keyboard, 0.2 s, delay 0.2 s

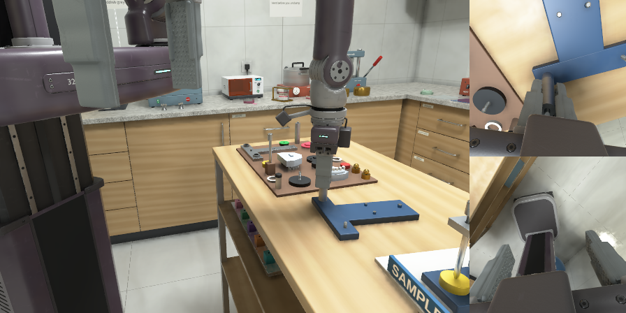R -69 22 256, 0 100 0, -44 0 -90, 94. L 178 265 600, 0 100 0, -37 0 -93, 17. Base. Camera 1187, -1 33 95, 100 3 0

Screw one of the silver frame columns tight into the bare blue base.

L> d1 e22 x17
